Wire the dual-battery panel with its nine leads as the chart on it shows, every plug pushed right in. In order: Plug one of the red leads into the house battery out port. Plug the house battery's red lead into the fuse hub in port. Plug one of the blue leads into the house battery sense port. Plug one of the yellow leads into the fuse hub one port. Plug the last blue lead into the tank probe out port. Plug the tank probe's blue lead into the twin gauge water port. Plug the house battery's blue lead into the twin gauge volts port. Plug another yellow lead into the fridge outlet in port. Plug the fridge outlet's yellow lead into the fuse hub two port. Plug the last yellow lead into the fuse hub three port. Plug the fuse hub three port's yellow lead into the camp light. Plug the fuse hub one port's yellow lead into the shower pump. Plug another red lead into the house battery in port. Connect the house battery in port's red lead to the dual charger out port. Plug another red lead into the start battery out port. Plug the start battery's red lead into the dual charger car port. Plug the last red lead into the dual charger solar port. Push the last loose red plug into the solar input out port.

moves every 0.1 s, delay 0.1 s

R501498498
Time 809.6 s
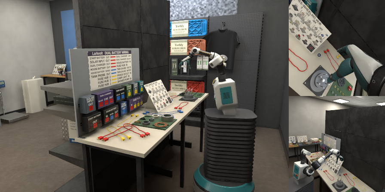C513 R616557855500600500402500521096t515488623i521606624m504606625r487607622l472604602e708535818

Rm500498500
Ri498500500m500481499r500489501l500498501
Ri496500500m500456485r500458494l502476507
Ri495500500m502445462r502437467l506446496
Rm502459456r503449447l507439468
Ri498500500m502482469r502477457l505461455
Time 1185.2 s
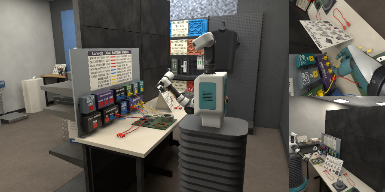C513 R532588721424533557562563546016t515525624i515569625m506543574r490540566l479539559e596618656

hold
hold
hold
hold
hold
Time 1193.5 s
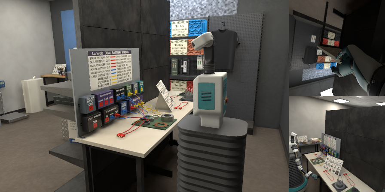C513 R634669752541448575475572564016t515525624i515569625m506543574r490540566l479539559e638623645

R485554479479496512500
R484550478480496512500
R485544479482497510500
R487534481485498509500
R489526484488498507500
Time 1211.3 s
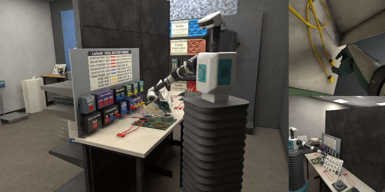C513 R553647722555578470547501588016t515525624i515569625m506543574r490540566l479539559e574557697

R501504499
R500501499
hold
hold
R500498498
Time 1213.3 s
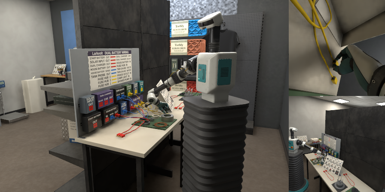C513 R553650721555578471547500588002t515534623i516560624m506543569r490540562l479539556e574561695

Rm500500497l500500498
Rt501508498i501492498m500500497r500501497l500500498
hold
Rm500501498l500501498
hold
Rt501509497i501491497m500501499r499501499
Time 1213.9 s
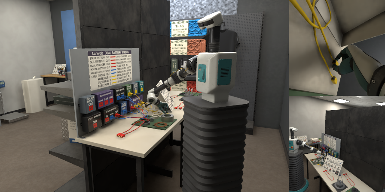C513 R553650721555578471547500588003t516534623i516560624m506544564r490541557l479541552e574561695

R501496498
R501492498
R500487499m500501499r500502499l500501500
R500483499
R500481498
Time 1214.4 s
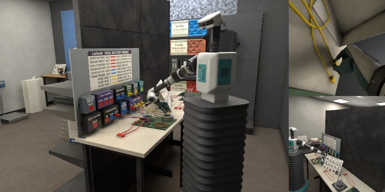C513 R553648721555578471547500588004t516534623i516560624m507545563r490543556l478542551e574559696

R500480498
R500484499
R500490499
hold
hold
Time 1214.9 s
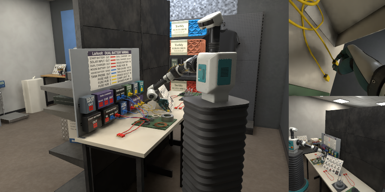C513 R553642722555578471547500588004t516534623i516560624m507545562r490543556l478542551e572550699

hold
hold
R501494499500499500500
R500488499
R496477500497502497500
R490466501493504495500
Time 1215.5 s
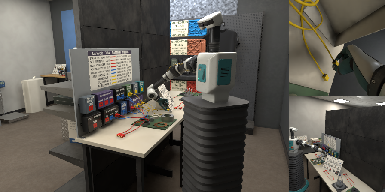C513 R553639722555578471546500589004t516534623i516560624m507545562r490543556l478542551e571547699

R478458503488504495500
R468453504485500498500
R461455502482495502500t500510497i502490497
R459458501482489506500t500513496i502487495
R462464498483483507500t500510497i501489496
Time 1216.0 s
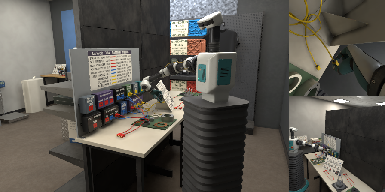C513 R538620723558567455546519587004t515534623i516560624m507545562r490543556l478542551e565543698

R467469497485479507500t501513496i502487495
R471473497486477506500t501509498i501491498
R473475498488477506500
R472478500490476507500t501510497i501490497
R470481502492476508500t501509497
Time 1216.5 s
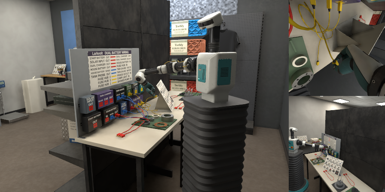C513 R522606723567563461511544589004t515534623i516560625m507545562r490543556l478542551e561541697

R465483502493477510500t501510497i502488496
R461483502495482513500t501513496i502486495
R467485502497497514500t502516495i503484494
R479489503499513513500t502518494i503481493
R490494503500524511500t502520492i504479491
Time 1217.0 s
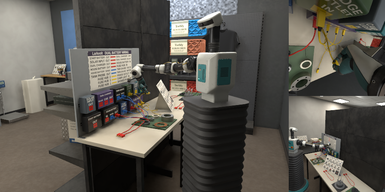C513 R505599725562573470481551584003t515535623i516560625m507545562r490543556l478542551e557543695

R496496503501527509500t502518493i504481492
R500498502501527507500t501510497i502488496l500500499
R501498501501527505500i500489496
R501498501502528504500
R500499500502528504500
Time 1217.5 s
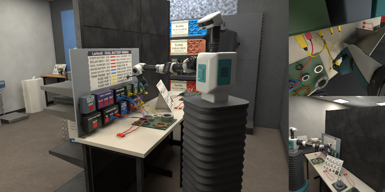C513 R502599726534579449513550586003t515534624i516560625m507545562r490543556l478542550e555542694

R499499499502527504500
R499498499501527504500
R498496498501527503500
R497496498501527503500
R496496497501527503500
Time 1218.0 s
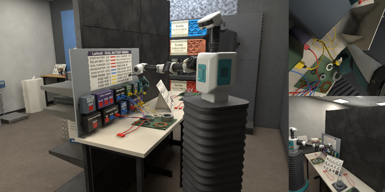C513 R499599727504582442548549573003t515534624i516560625m507545562r490543556l478542550e554542694

R495495497501528502500
R495493497501528502500
R493493496501527502500
R493492496501527502500
R492490495500527502500
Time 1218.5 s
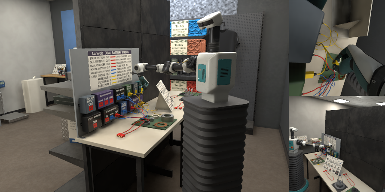C513 R494597727475582449574551545003t515534624i516560625m507545562r490543556l478542550e554541693

R492488494500528501500
R491486493500528501500
R490485492500528501500
R489483492499528501500
R489481491499528501500
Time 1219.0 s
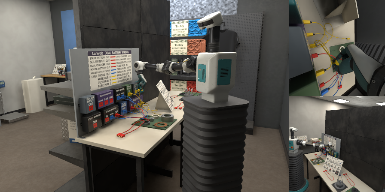C513 R487591725453582466585552507003t515534624i516560625m507545562r490543556l478542550e553540693

R488480489498527501500
R487478487498527501500
R486477485497528501500
R485476483497528500500
R484476480497527500500
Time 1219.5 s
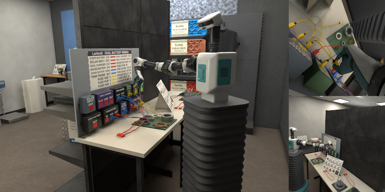C513 R480582722442580488578552466003t515534624i516560625m507545562r490543556l478542550e552539693

R482476476496527501500
R481477473495526501500
R483478473495524501500t502512497i502488496l501500501
R485480475495520501500t502510497i502489497
R490484480496516501500
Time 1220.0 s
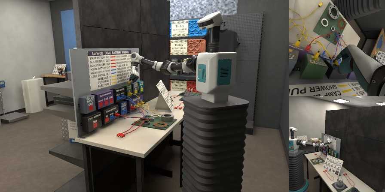C513 R471571711441580508556549433003t515534624i516560625m507545562r490543556l478542551e550540692

R493488484497511501500
R498493491498506501500
R500496496
hold
hold
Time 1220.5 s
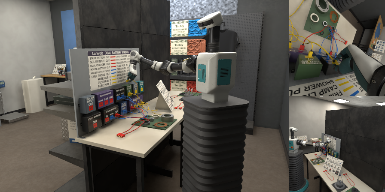C513 R468567707442580513546546424003t515534624i516560625m507545562r490543556l478542551e549540691

hold
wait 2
R503499498
hold
hold
R502499498
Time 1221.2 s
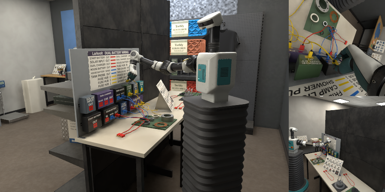C513 R468567707441580513546546424003t515534624i516560625m507545562r490543556l478542551e550540691

hold
hold
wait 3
B499499499
B497496496
B493491492
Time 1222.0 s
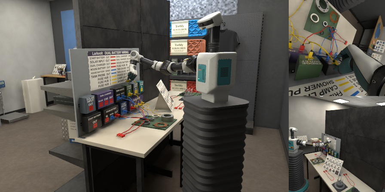C513 R468567707442580513546546424003t515534624i516560625m507545562r490543556l478542551e550540692

B489486487
R503499501500500500500 B485481483
R504499502 B483478480
B480475476
B478473474
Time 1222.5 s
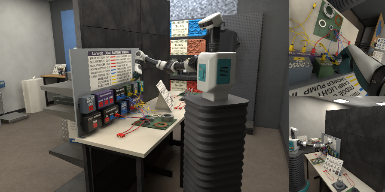C513 R480568726443580517542546422003t515534624i516560625m507545562r490543556l478542551e559540704

B476471472
B475470471
B476470472
B476470472
B478472474
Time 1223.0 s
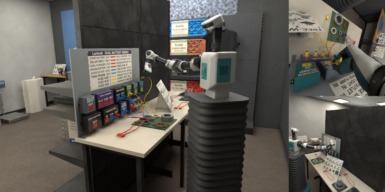C513 R504567757444580522534546418003t515534624i516560625m507545562r490543556l478542551e579540726

B479474476
B482477478
B485482482
B488485486
B492490490
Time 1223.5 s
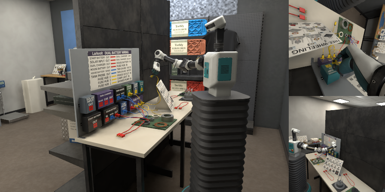C513 R524567779446580527527546415003t516534624i516560625m507545562r490543556l478542551e598540744

B496495495
hold
hold
hold
hold
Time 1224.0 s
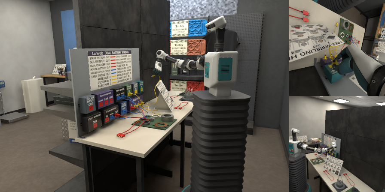C513 R527567782447580528526546415003t516534624i516560625m507545562r490543556l478542551e602540747

hold
R502499499
hold
hold
hold
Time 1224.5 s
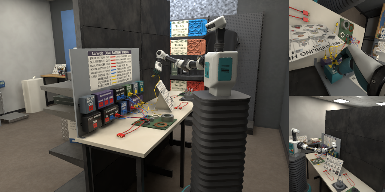C513 R527567783447580528526546415003t516534624i516560625m507545562r490543556l478542551e602540747

hold
hold
R501499497
R496501492499500500500
R491504485498499501500
R483508475496499502500
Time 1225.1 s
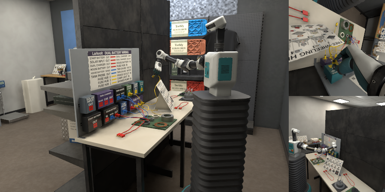C513 R527568782447580527526546415003t516534624i516560625m507545562r490543556l478542551e602540747

R477511466495499502500
R471514457493500502500
R468517453493502502500
R466521452494506502500
R465525454495511502500
